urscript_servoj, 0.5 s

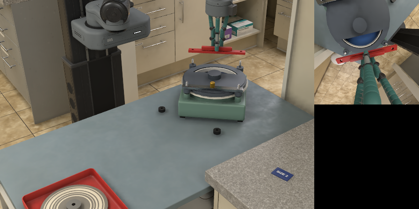R joints 7 -61 30 91 -19 69 49, 443 301 206, 0 -1 -100, -23 -97 1, 20. Torso joints 805. Base. Camera 1741 -799 993, -72 45 -53, 55 84 -3
servoj([0.1166, -1.0711, 0.5310, 1.5856, -0.3356, 1.2100, 0.8518])
rq_move(215)
set_torso([0.805])
set_base([0.000, 0.000, 0.0000])

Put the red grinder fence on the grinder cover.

servoj([0.1433, -1.1011, 0.5896, 1.6300, -0.2955, 1.0843, 0.8956])
rq_move(225)
